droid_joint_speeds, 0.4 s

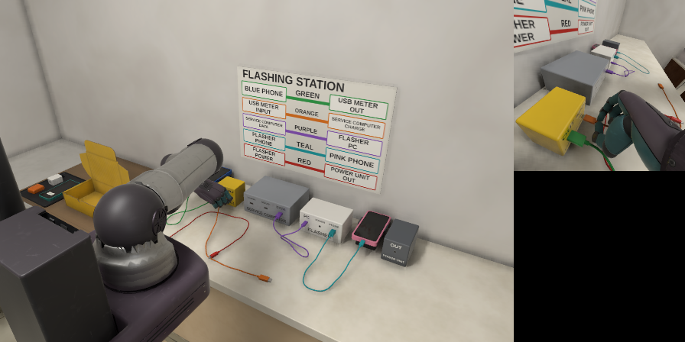R joints -21 99 60 44 67 -93 -12, 638 281 968, 45 -5 -89, 4 -100 8, 0, tips 18 38 107, 19 54 108, 7 45 63, -10 43 56, -22 42 51. Torso joints 934. Base. Camera -258 -480 1723, 73 50 -47, 56 -83 -2

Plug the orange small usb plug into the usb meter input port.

[-0.02, 0.01, 0.00, -0.07, 0.00, 0.02, -0.04, 1.00, 0.000, 0.000, 0.000, 0.000, 0.000, 0.000, 0.000, 0.000, 0.000, 0.000, 0.000, 0.000, 0.000, 0.000, 0.000, 0.000, 0.000, 0.000, 0.000]
